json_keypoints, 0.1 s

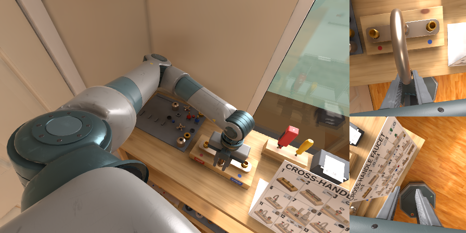R 463 -277 407, 0 0 -100, -82 -58 -1, 40. L 442 149 189, 0 0 -100, 28 -96 0, 26. Base. Head 47 48. Camera 109 57 815, 45 49 -75, 73 -68 0
{"right": {"points": [462.2, -277.2, 526.6, 487.1, -259.8, 406.8, 438.5, -294.1, 406.5]}, "left": {"points": [441.2, 148.9, 308.6, 447.9, 126.8, 188.6, 435.2, 170.8, 188.5]}, "base": [0.0, 0.0, 0.000], "head": [0.825, 0.840]}

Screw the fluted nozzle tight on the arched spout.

{"right": {"points": [462.3, -277.1, 526.5, 487.3, -259.8, 406.7, 438.6, -294.1, 406.4]}, "left": {"points": [453.2, 153.9, 308.3, 459.6, 131.7, 188.3, 447.0, 175.7, 188.3]}, "base": [0.0, 0.1, 0.000]}
